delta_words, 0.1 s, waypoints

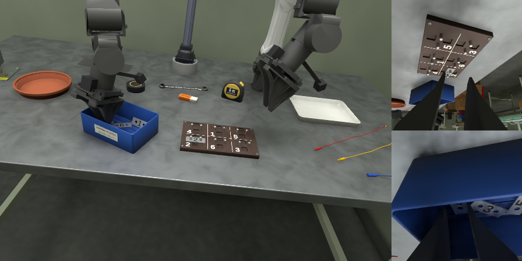R -193 399 584, -21 94 -26, 89 8 -46, 26. L 222 313 582, -52 84 -19, 14 -13 -98, 28. Camera 1228, 6 58 81, 99 -11 0

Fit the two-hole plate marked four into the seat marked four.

R left 1 down 10 away 1 tipaway 0 close 1 L right 0 cw 1 open 1
